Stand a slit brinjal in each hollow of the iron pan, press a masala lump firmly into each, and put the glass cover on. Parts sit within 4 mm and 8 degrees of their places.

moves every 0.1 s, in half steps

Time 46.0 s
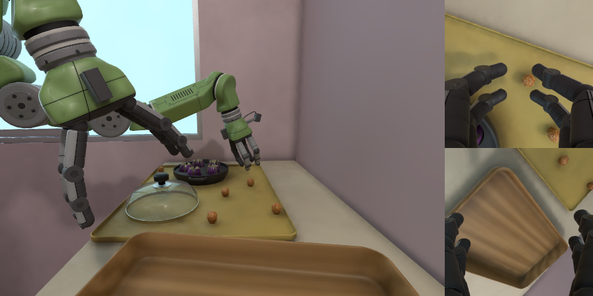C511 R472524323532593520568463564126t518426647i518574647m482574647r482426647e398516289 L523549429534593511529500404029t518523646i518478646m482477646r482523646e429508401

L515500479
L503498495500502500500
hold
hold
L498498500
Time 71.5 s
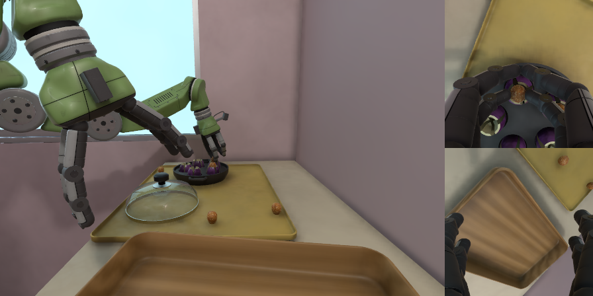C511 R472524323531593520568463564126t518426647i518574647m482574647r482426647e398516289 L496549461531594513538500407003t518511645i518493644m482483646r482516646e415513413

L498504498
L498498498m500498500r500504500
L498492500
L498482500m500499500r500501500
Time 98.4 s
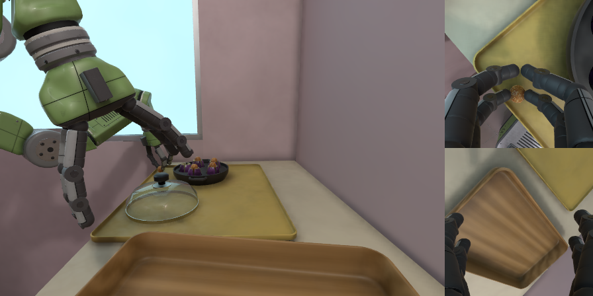C511 R472524323531593520568463564126t518426647i518574647m482574647r482426647e398516289 L443558468520595524576500435002t518510644i518492643m482483646r482515646e384527399

L530444482500508500500
L553440471500514500500
L570444462500518500500
L577456457500520500500
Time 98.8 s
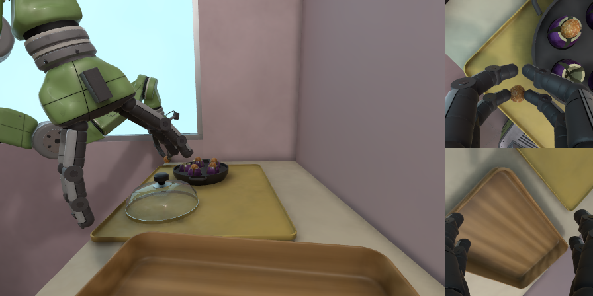C511 R472524323531593520568463564126t518426647i518574647m482574647r482426647e398516289 L453546463522595522570500428003t518511644i518491644m482483646r482515646e390522402

L579470458500522500500
L570484460500520498500
L554496469500514498500
L533504481500508498500
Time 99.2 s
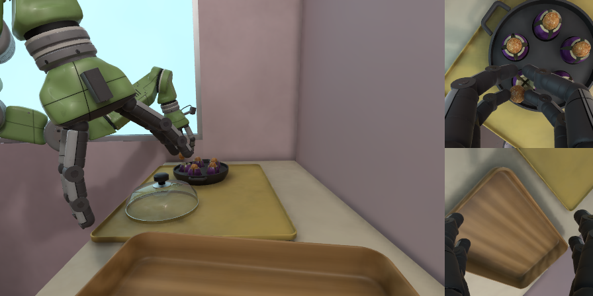C511 R472524323531593520568463564126t518426647i518574647m482574647r482426647e398516289 L467543455525595519560501420004t518511644i518491644m482483646r482515646e397519403

L514504491
hold
hold
L496498499500502500500
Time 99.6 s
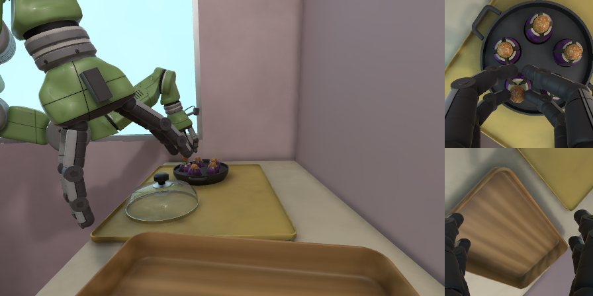C511 R472524323531593520568463564126t518426647i518574647m482574647r482426647e398516289 L470543454525595519558500419004t518511644i518491644m482483646r482515646e398519403

hold
hold
hold
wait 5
L500508498
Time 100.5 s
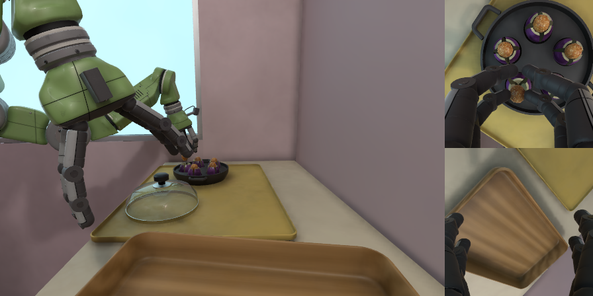C511 R472524323531593520568463564126t518426647i518574647m482574647r482426647e398516289 L470543454525595518557500418004t518511644i518491644m482483646r482515646e398519403

L502518498
L502522498
L500520498
L498518498t500502501i500497501m500505498r500495498
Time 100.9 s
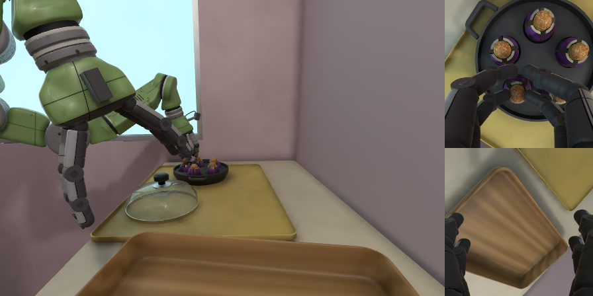C511 R472524323531593520568463564126t518426647i518574647m482574647r482426647e398516289 L471548454525595518557500418004t518511644i518491644m482483646r482515646e398521402

L498512500t500506502i500493503m500501500r500501500
L498506500t500508502i500490503m500498500r500504500
Lr500505501
L498498498m500497501r500505501
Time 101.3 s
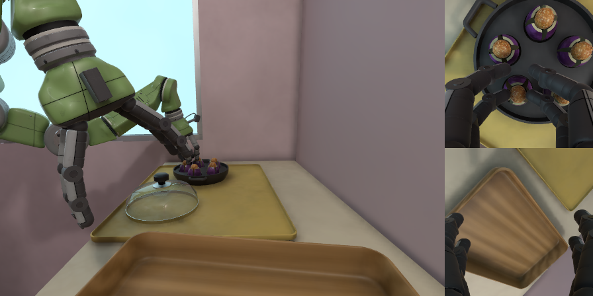C511 R472524323531593520568463564126t518426647i518574647m482574647r482426647e398516289 L471550454525595518558500418020t518518646i518482647m482481646r482518646e397522402

L498492500
L496484499t500501500m500499500r500501500
L494478499t500497500i500503500m500503500r500496500
L496480499t500495500i500505500m500505500r500494500
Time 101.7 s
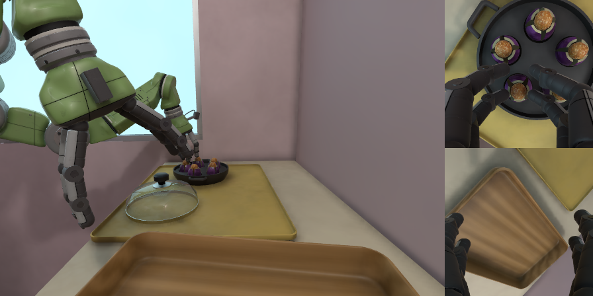C511 R472524323531593520568463564126t518426647i518574647m482574647r482426647e398516289 L470546454526595518557500418019t518518647i518482647m482481647r482518647e397521402

L498484500i500505500m500505500
Lt500495500i500505500m500505500r500494500
Lt500495500i500505500m500505500r500494500
Lt500495500i500505500m500505500r500494500
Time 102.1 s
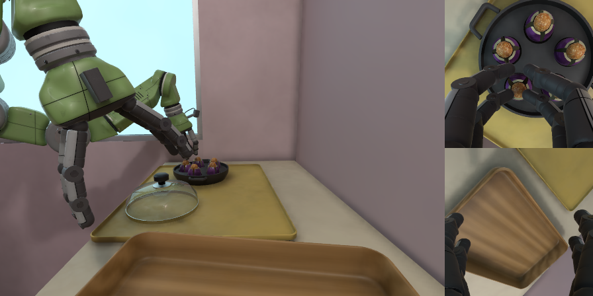C511 R472524323531593520568463564126t518426647i518574647m482574647r482426647e398516289 L470545454525595518557500418007t518511647i518488647m482487647r482511647e398520403

Lt500495500i500505500m500505500r500494500
Lt500495500i500505500m500505500r500494500
Lt500495500i500505500m500505500
L498502498t500499500i500502500r500498499
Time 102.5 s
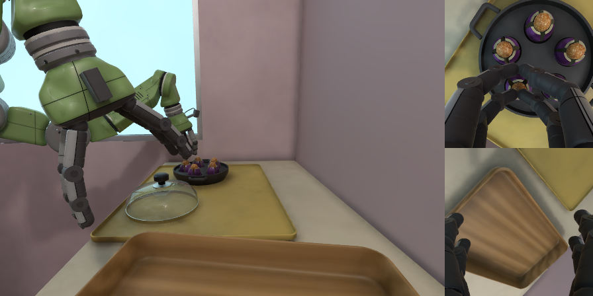C511 R472524323531593520568463564126t518426647i518574647m482574647r482426647e398516289 L470545454525595518557500418000t518506647i518492647m482492647r482506647e398520403

L498508498t500492496i500513494m500512494r500487494
L498516500t500495498i500507497m500507497r500492497
L498520500t500493497i500511495m500510495r500489495
L496528499t500496499i500506498m500505498r500494498
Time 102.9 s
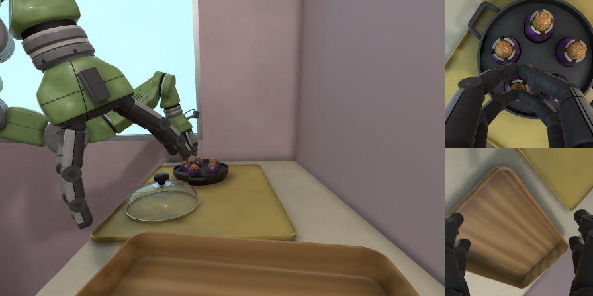C511 R472524323532593520568463563126t518426647i518574647m482574647r482426647e398516289 L470546454526595519558500418000t518505647i518494647m482493646r482505646e398520402

L498534500t500497498
L498534502
L498534502498498502500t500497498i500505497
Lm500505499r500495499
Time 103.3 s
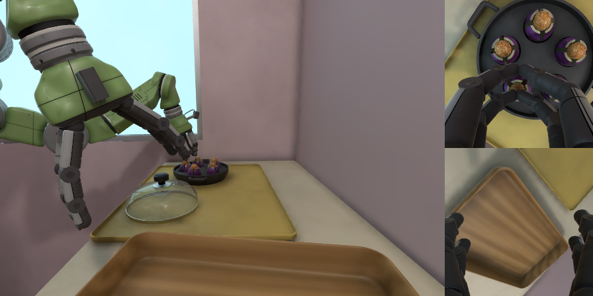C511 R471524323532593520568463563126t518426647i518574647m482574647r482426647e398516289 L470547453526595519558500418000t518506646i518494647m482492646r482505645e398521402

hold
L498530502t500497499
L498516502t500503499i500498499m500499500r500502500
L496494499t500514500i500487500m500488501r500514501
L495464485500506500500t500521500i500479500m500480501r500523501
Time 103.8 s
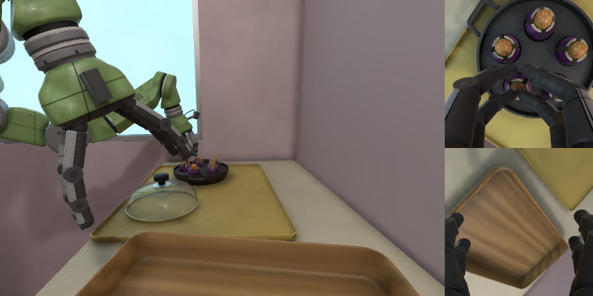C511 R472524323531593520568463564126t518426647i518574647m482574647r482426647e398516289 L470546453525595518558500418011t518514646i518487646m482487646r482511646e398520403

L495432464500510498500i500481501m500482501
L496436432501518496500
L498458405501524496500i500496500
L501478394500528498500m500499500
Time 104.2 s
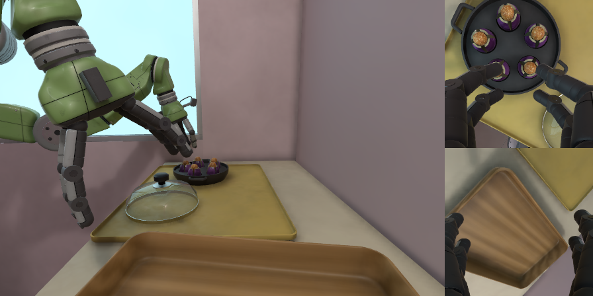C511 R472524323532593520568463564126t518426647i518574647m482574647r482426647e398516289 L470535438529594515546500411039t518527646i518473647m482472647r482527646e395516398

L503488390500528500500r500499500
L501496392500528500500t500499500r500499500
L495498392500526498500
L484500392498524498500
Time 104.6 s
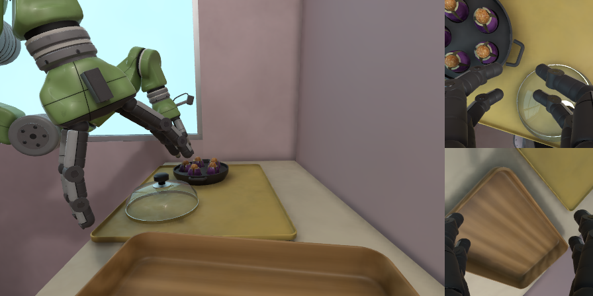C511 R472524323531593520568463564126t518426647i518574647m482574647r482426647e398516289 L470534418532594511530501405038t518527646i518473646m482472647r482527646e390517390

L474500394498524498500
L464500402498522500500
L457502413500518500500
L461502436500514500500
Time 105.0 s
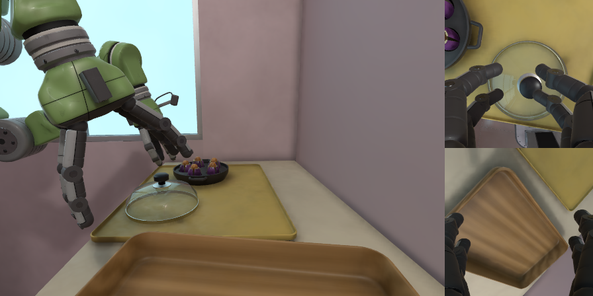C511 R472524323531593520568463564126t518426647i518574647m482574647r482426647e398516289 L462534396535594506514501401038t518527646i518473646m482472647r482527646e379519385

L468502460498510500500
L480500481
hold
hold
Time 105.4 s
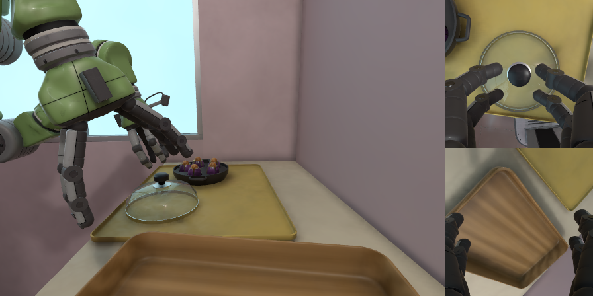C511 R472524323531593520568463564126t518426647i518574647m482574647r482426647e398516289 L459534392535594504511500401038t518527646i518473646m482472647r482527646e375520384

hold
hold
L502516498
L507532497
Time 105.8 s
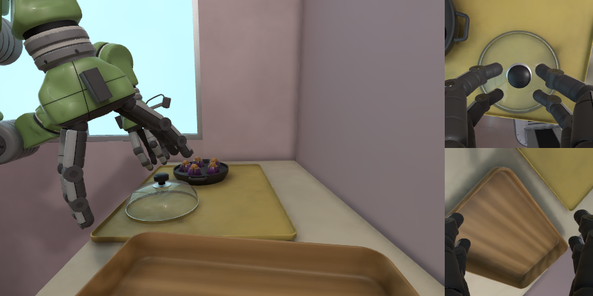C511 R472524323531593520568463563126t518426647i518574647m482574647r482426647e398516289 L460537392535594504511500401038t518527646i518473646m482472647r482527646e375520384

L506544499
L504546499
L502540498
L500528500t500498500i500502500m500503500r500498500
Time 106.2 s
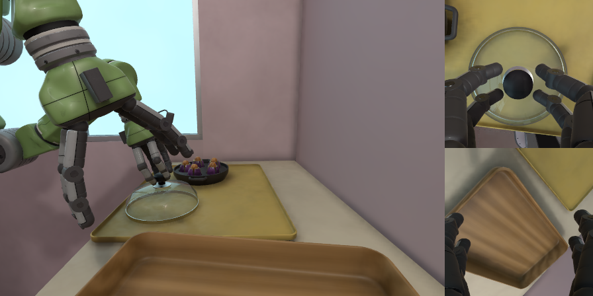C511 R472524323531593520568463564126t518426647i518574647m482574647r482426647e398516289 L461545392535594504511500401038t518527646i518473646m482472647r482527646e374525384

L498514500t500493500i500508500m500509500r500492500
L498506500t500489500i500512500m500512500r500488500
Lt500489500i500512500m500512500r500488500
Lt500497500i500502500m500502499r500498500
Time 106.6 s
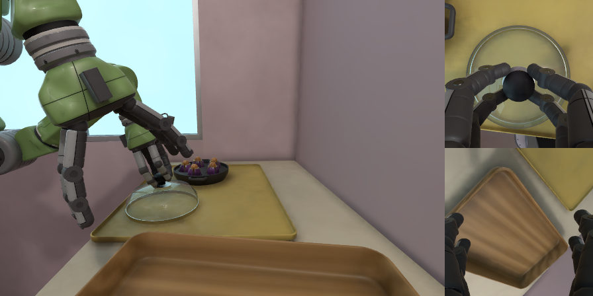C511 R472524323531593520568463564126t518426647i518574647m482574647r482426647e398516289 L461547392535594504511500401018t518516647i518483647m482481648r482518647e373526383

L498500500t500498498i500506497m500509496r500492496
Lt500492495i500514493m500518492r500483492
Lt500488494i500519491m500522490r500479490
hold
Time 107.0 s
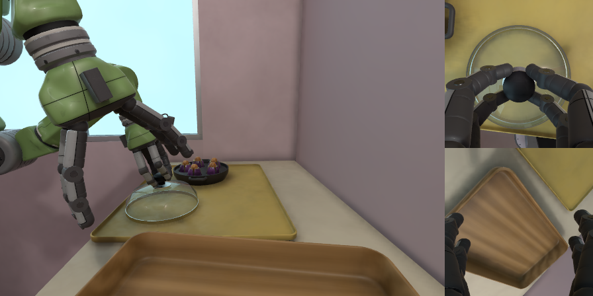C511 R472524323531593520568463564126t518426647i518574647m482574647r482426647e398516289 L461547392534594503511500401013t519514644i518486645m482483645r482517645e373526383

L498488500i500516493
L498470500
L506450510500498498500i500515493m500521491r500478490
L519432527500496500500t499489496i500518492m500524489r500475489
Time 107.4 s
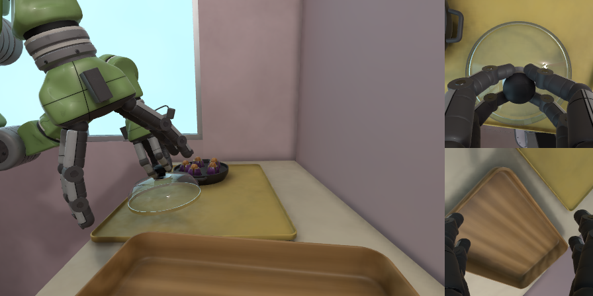C511 R472524323531593520568463564126t518426647i518574647m482574647r482426647e398516289 L462540393534594504512500401007t519512643i518489643m482485645r482516645e375524384

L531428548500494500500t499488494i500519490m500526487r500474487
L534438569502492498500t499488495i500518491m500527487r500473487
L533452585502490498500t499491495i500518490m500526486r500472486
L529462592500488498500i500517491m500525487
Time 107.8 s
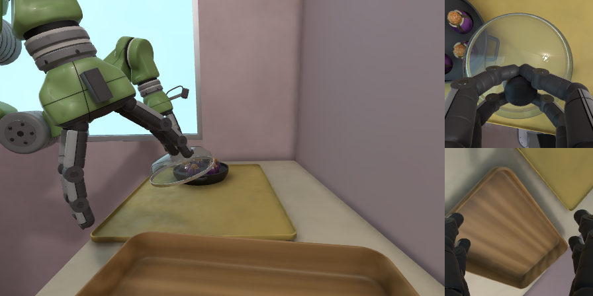C511 R472524323531593520568463563126t518426647i518574647m482574647r482426647e398516289 L470529409534594506518500402000t520507642i518493642m482487644r482516645e387515387

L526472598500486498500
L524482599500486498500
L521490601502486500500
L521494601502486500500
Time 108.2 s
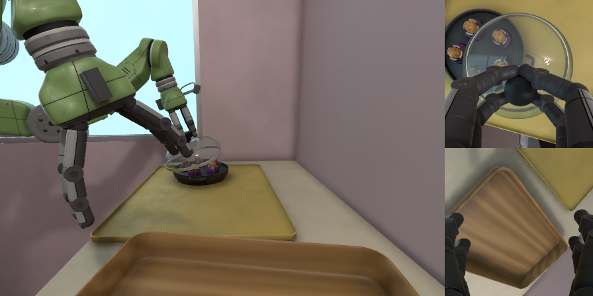C511 R472524323532593520568463564126t518426647i518574647m482574647r482426647e398516289 L475526430533594509527500404000t520507642i518493642m482487644r482516645e396511395

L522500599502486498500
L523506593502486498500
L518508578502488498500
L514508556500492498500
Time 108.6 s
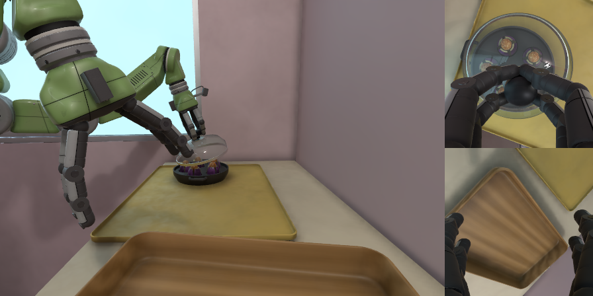C511 R472524324531593520568463564126t518426647i518574647m482574647r482426647e398516289 L480528449532594512536500407000t520507642i518493642m482487644r482516645e404509404

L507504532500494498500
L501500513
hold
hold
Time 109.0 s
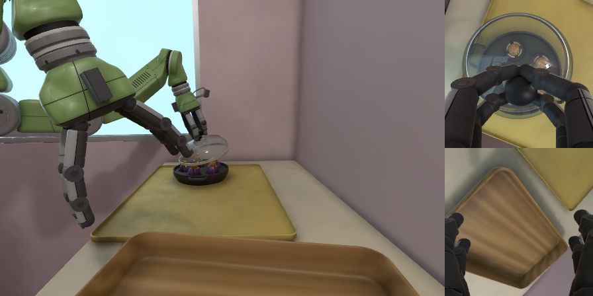C511 R472524323531593520568463564126t518426647i518574647m482574647r482426647e398516289 L480528452532594513538500407000t520507642i518493642m482487644r482516645e405509407

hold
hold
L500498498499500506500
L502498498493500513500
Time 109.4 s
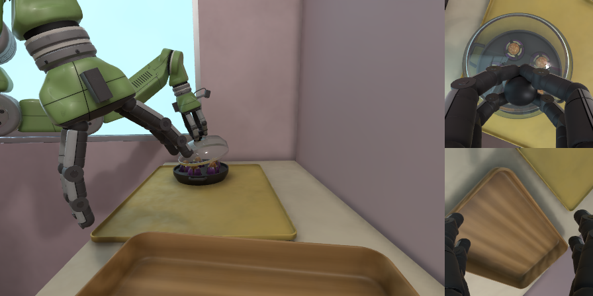C511 R472524324531593520568463564126t518426647i518574647m482574647r482426647e398516289 L481529452529595512538500407000t520507642i518493642m482487644r482516645e406508407

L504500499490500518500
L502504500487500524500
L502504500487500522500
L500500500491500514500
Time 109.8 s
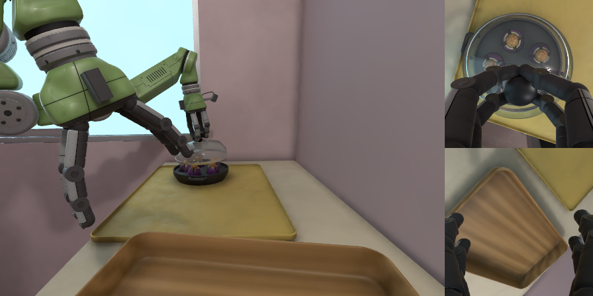C511 R472524324531593520568463564126t518426647i518574647m482574647r482426647e398516289 L481530452514599503538497407000t520507642i518493642m482487644r482516645e412499411

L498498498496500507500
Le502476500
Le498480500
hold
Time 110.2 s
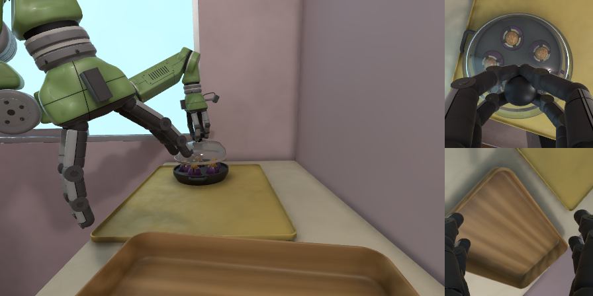C511 R472524323532593520568463564126t518426647i518574647m482574647r482426647e398516289 L481530452512599502538497408000t520507642i518493642m482487644r482516645e413496411

hold
L498506498e500498500
L498516500e498502498
L498526500e497506497
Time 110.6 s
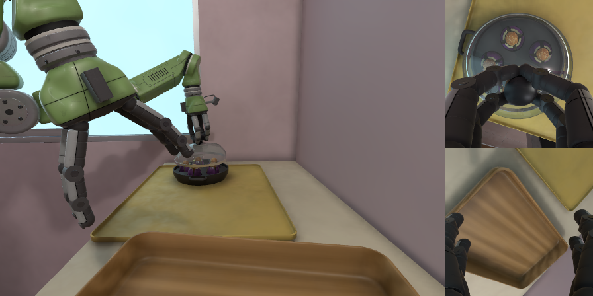C511 R472524324531593520568463564126t518426647i518574647m482574647r482426647e398516289 L481532452512599502538497408000t520507642i518493642m482487644r482516645e413496411

L498530498498500500500e498512500
L497528497e498516500
L496524499e498518498
L498518500e498514498
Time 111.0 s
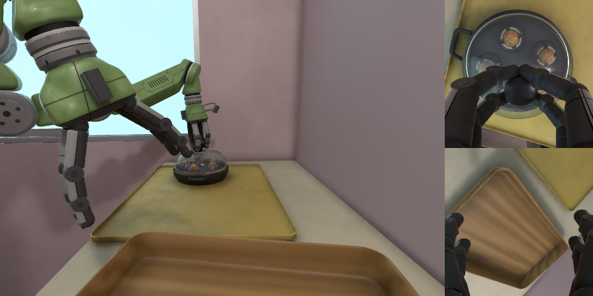C511 R472524324531593520568463564126t518426647i518574647m482574647r482426647e398516289 L481540452512599501538496408000t520507642i518493642m482487644r482516645e412499411

L498514498e498508498
L498510498e498506498
L497508497e498506498
Le500502500
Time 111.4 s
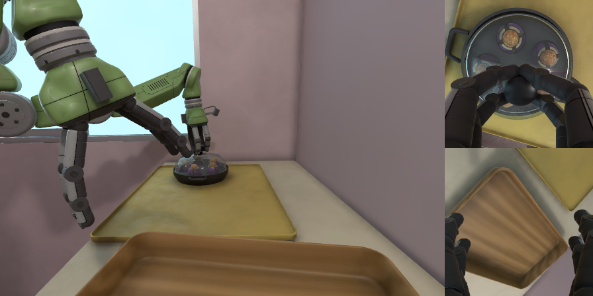C511 R472524323531593520568463564126t518426647i518574647m482574647r482426647e398516289 L481542452512599501538496408000t520507642i518493642m482487644r482516645e412501410

L498502498
hold
hold
L498502500502500498500i500516491m500524488r500473487
Lt499497498i500510495m500517492r500479491
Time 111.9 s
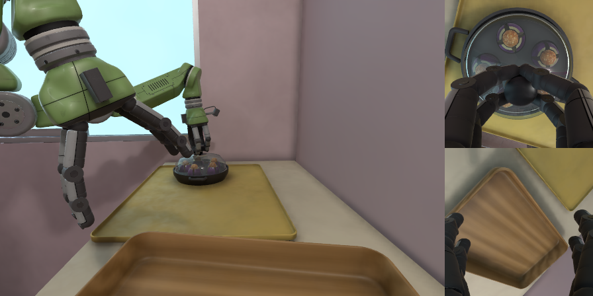C511 R472524323531593520568463564126t518426647i518574647m482574647r482426647e398516289 L481542452512599501538497408000t520507642i518493642m482487644r482517645e412501410

L498498500t499510503i500493502m500500499r500496499
L498492500t499522505i500478505m500484503r500512502
L498478500t499524505i500475505m500481503r500515502
L497458497t499518502i500477503m500481502r500516501
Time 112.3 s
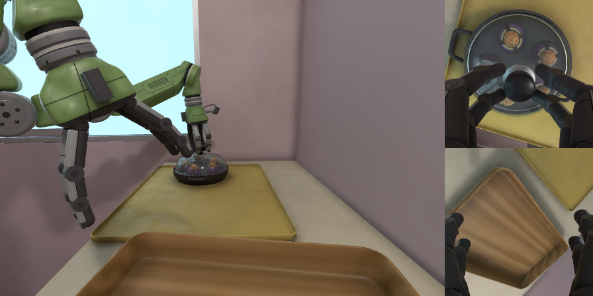C511 R472524324531593520568463564126t518426647i518574647m482574647r482426647e398516289 L481539452512599502538497408040t519529647i518473647m482473647r482527647e412500410

L491436492503496495500t500506500i500490500m500491500r500508500
L484422488509494488500i500498500m500498500r500502500
L477428485512490480500t500504500i500496500m500496500r500505500
L471442481515486477500t500510500i500491500m500490500r500510500
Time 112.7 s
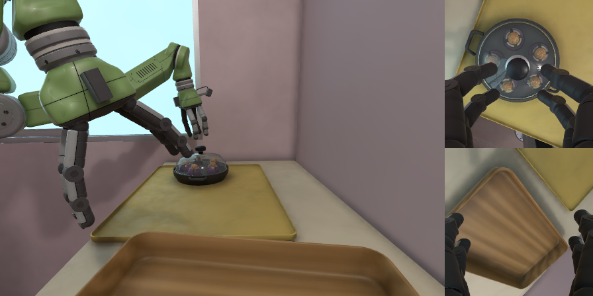C511 R472524323531593520568463564126t518426647i518574647m482574647r482426647e398516289 L478525450523597509543499410053t519534647i518465647m482466647r482534647e407498407

L470458479516484475500t500515500i500486500m500485500r500515500
L472470480515484477500i500488500r500512500
L477482485512488482500
L484492490509492488500
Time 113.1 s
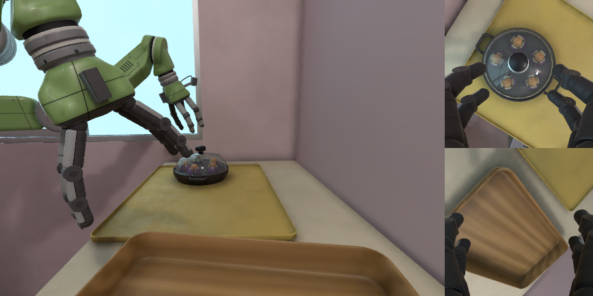C511 R472524323531593520568463564126t518426647i518574647m482574647r482426647e398516289 L473519447536591522552500415079t519547646i518453647m482453647r482547647e397505400

L493498494
L497500497r500501500
L498498500500500500500
hold
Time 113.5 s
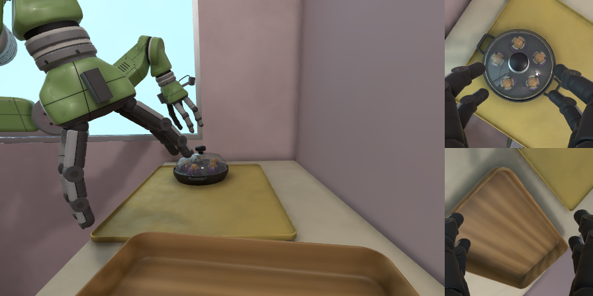C511 R472524323531593520568463564126t518426647i518574647m482574647r482426647e398516289 L473519447537590524553500415080t519548646i518452647m482453646r482548647e396507399

hold
hold
hold
hold
